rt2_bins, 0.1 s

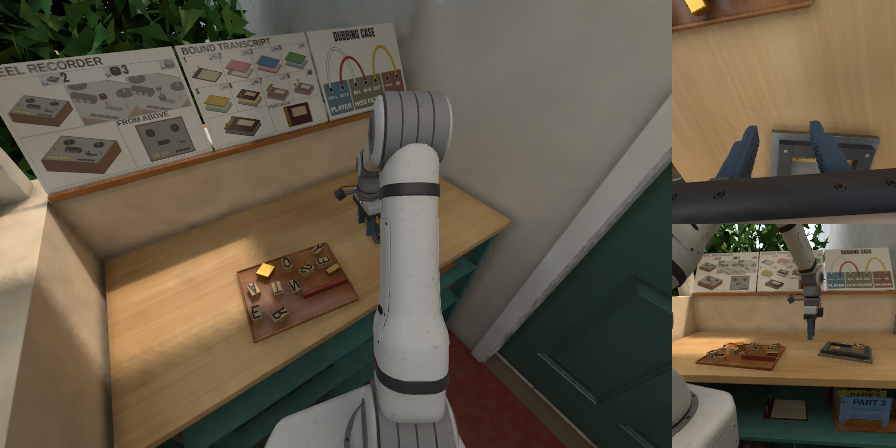R 589 -181 83, 1 -1 -100, 100 3 1, 51. Base. Camera 2 123 695, 69 -24 -68, -33 -94 0

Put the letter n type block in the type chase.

0 120 148 128 128 127 133 137 128 128 128
